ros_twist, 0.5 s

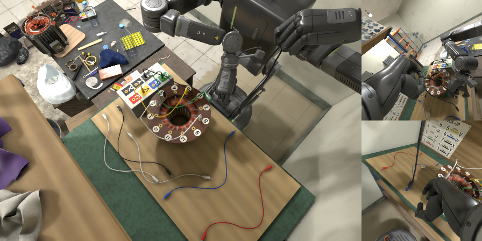R 302 154 154, -12 32 -94, 94 35 0, 14, tips 17 27 106, 17 68 108, 7 43 74, -10 40 66, -22 39 59. L 305 212 483, 20 -28 -94, -54 77 -35, 0, tips 18 -39 107, 19 -51 108, 7 -45 63, -10 -43 56, -22 -42 51. Base. Camera 687 294 832, -23 -29 -93, -74 67 -2

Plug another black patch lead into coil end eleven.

right_twist: {linear: {x: 0.000, y: 0.000, z: 0.000}, angular: {x: 0.00, y: 0.00, z: 0.00}}
right_gripper: {position: 0.014}
right_thumb: {thumb_x: 0.000, thumb_y: 0.000, thumb_z: 0.000}
right_index: {index_x: 0.000, index_y: 0.000, index_z: 0.000}
right_middle: {middle_x: 0.000, middle_y: 0.000, middle_z: 0.000}
right_ring: {ring_x: 0.000, ring_y: 0.000, ring_z: 0.000}
right_little: {little_x: 0.000, little_y: 0.000, little_z: 0.000}
left_twist: {linear: {x: 0.000, y: 0.000, z: 0.000}, angular: {x: 0.00, y: 0.00, z: 0.00}}
left_gripper: {position: 0.000}
left_thumb: {thumb_x: 0.000, thumb_y: 0.000, thumb_z: 0.000}
left_index: {index_x: 0.000, index_y: 0.000, index_z: 0.000}
left_middle: {middle_x: 0.000, middle_y: 0.000, middle_z: 0.000}
left_ring: {ring_x: 0.000, ring_y: 0.000, ring_z: 0.000}
left_little: {little_x: 0.000, little_y: 0.000, little_z: 0.000}
cmd_vel: {linear: {x: 0.000, y: 0.000}, angular: {z: 0.000}}
